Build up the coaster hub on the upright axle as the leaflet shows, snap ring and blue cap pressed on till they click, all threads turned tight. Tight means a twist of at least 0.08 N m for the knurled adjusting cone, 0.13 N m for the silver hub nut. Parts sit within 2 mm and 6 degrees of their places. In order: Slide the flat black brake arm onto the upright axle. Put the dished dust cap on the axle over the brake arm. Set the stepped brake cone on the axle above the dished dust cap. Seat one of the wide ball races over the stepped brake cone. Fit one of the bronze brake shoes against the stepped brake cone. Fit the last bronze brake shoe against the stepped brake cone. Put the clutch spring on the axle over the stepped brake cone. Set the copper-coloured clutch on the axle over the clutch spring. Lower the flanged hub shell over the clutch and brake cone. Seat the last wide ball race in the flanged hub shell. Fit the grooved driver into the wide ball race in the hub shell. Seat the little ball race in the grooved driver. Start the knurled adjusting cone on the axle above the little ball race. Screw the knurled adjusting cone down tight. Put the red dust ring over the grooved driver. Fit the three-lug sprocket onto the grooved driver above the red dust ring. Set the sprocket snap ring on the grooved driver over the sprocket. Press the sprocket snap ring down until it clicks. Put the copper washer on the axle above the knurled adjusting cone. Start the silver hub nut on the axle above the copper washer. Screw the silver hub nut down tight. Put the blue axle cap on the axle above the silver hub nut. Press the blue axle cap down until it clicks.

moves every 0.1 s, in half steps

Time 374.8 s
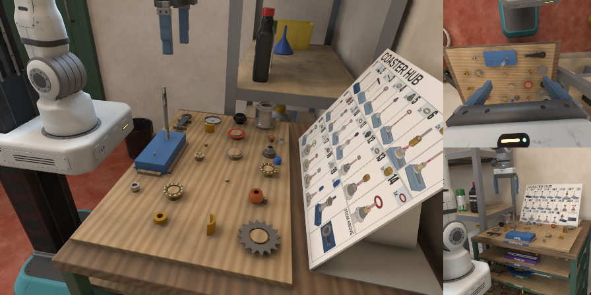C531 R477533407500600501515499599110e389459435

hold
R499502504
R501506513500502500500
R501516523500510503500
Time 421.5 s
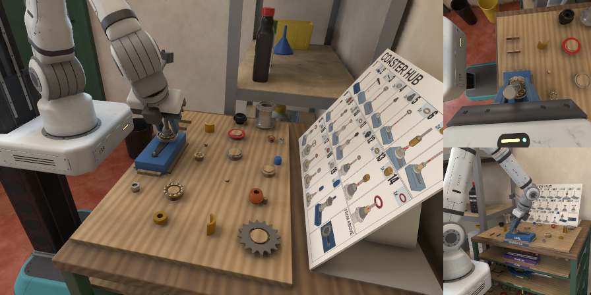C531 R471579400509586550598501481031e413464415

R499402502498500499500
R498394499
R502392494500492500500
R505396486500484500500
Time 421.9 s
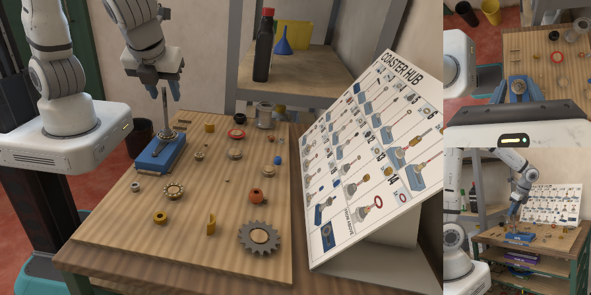C531 R471556399509587549599500483043e403461423

R511418471499476502500
R517442458499468502500
R522468447500462500500
R525488444500462500500
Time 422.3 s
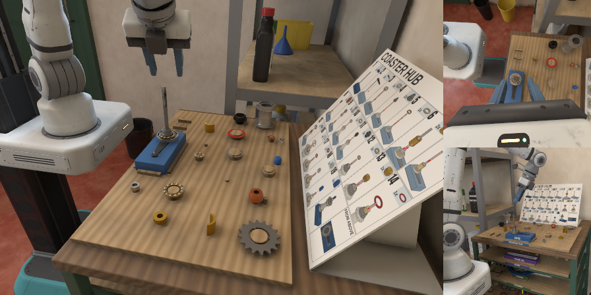C531 R474543391497587549600500506043e408462419

R525502444499462502500
R523510446497462500500
R523516446498464499500
R521518446498464499500
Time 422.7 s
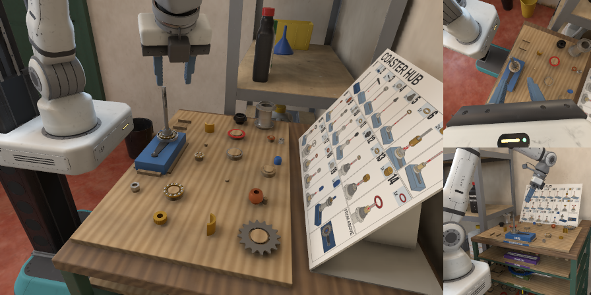C531 R480544379484587546594500533043e419467409

R522522447498462499500
R523526450498462499500
R521528449498464499500
R520528451498464499500
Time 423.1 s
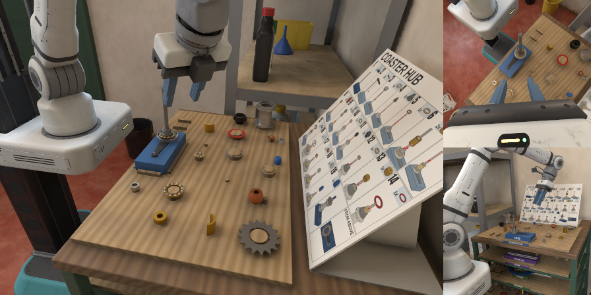C531 R484550367473588539581500559043e430474402

R519530452497464498500
R520532453497464498500
R520534453498462499500
R520534451498462499500
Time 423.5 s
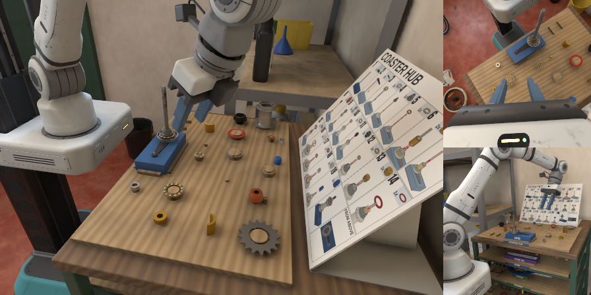C531 R489557357464589529561499579043e438481396

R519534452498464499500
R518536454500464497500
R522540452500464497500
R522542447497464498500
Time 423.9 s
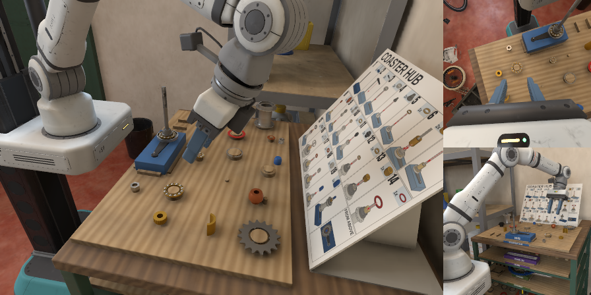C531 R493565346459590518537499593043e445489391

R525550444497470498500
R523554443498476499500
R521550449500486500500
R516540463
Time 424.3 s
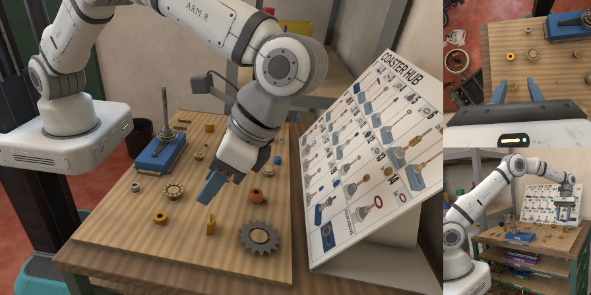C531 R498576334457590510520499598043e452500385

R508528479498498499500
R502520490
R501510496
R501506498
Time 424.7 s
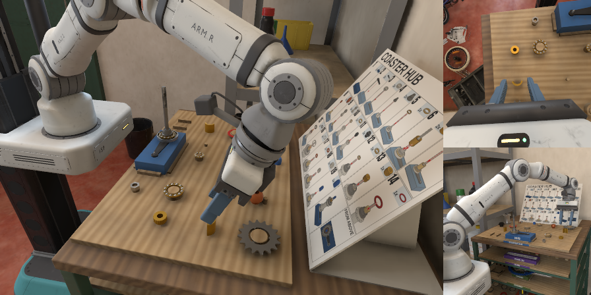C531 R500581331458590509519500598043e454504383

hold
R499500502
hold
hold
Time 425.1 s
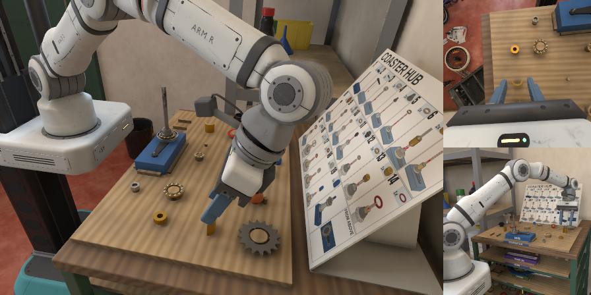C531 R500581331458590509519500598043e454504383

R500500500
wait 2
R500512500
R498524499501500498500
R498534499
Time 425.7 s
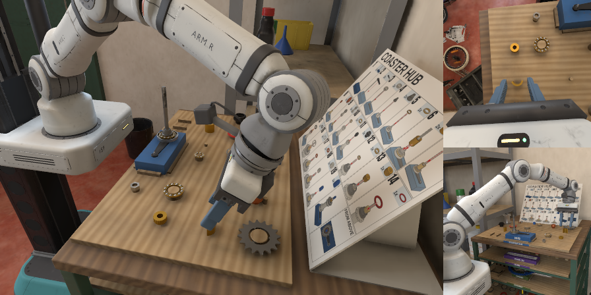C531 R500585331458590509519499598043e454504382

R497536500
R500530500
R500518500
hold
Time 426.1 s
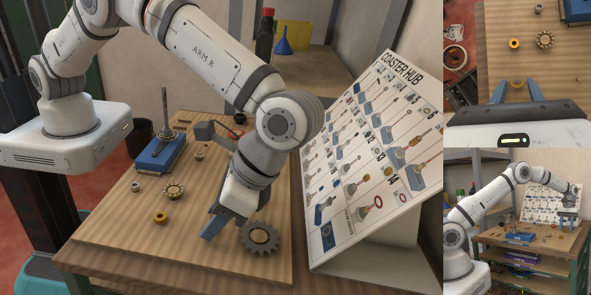C531 R499590331458590509519499598043e455506381

hold
R500500500500500500480
hold
hold
hold
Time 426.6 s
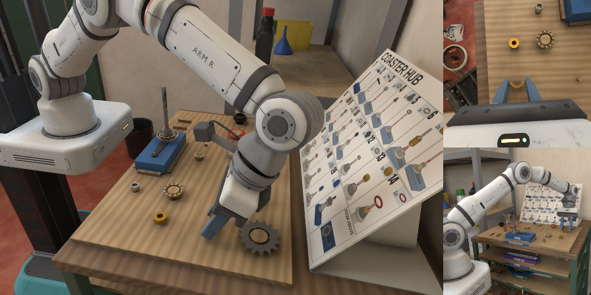C531 R499590331458590509519499598030e455506381

hold
hold
hold
R500498500500500500495
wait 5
R500490500
R499480502
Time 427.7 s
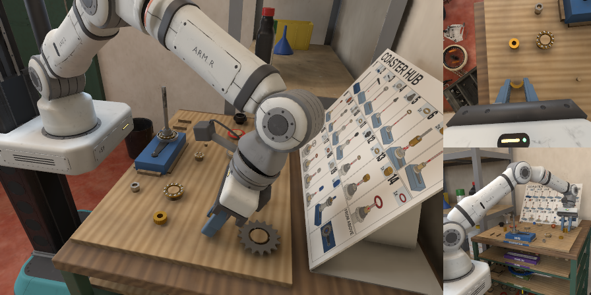C531 R499590331458590509519499598027e455506381

R497464508
R493450517
R484438537
R474432558
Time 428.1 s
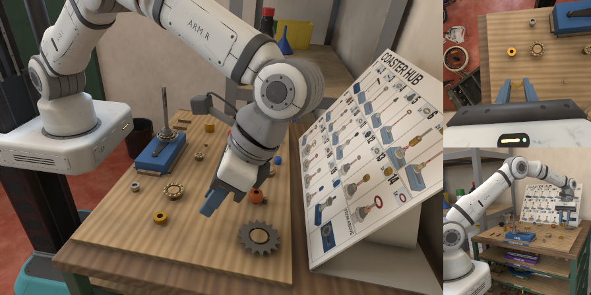C531 R498580335458590509519499598027e452499385

R468432573
R465436581
R463440584
R462444586
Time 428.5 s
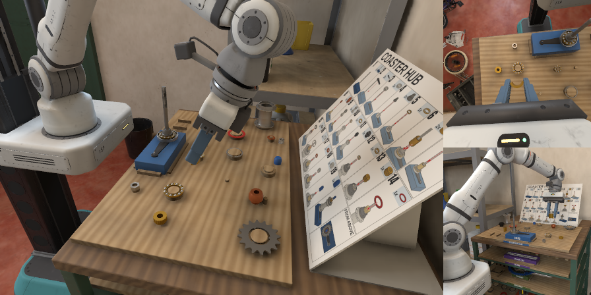C531 R490566352459591509519499598027e442483398

R462448588
R462450588
R461452590
R460454592
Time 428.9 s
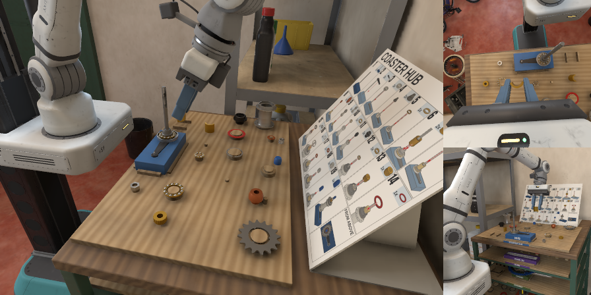C531 R482555371459591509519500598027e430471411

R461460590
R462464588
R468474577
R472484564
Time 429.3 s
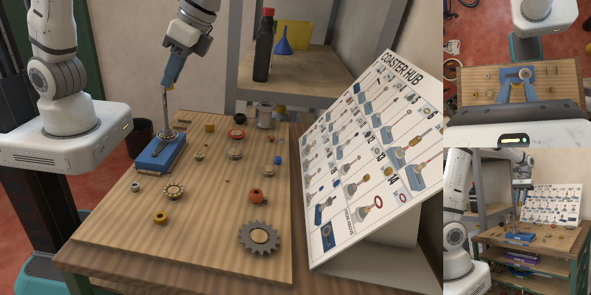C531 R474547390458591508519500598027e417464422

R483502542
R491518523
R498544510
R500566503
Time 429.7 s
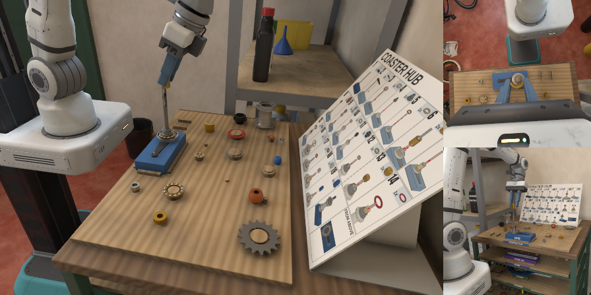C531 R471551397458590509519499598027e415463424

R501582498
R501586498501500498500
R500574500
R500554500
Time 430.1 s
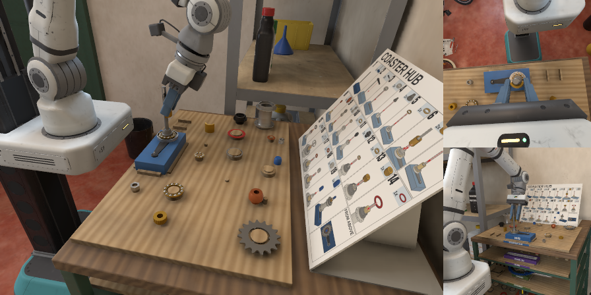C531 R471569396458590510519498598027e422466421

R500536500
R500522500
R500512500
R501506498
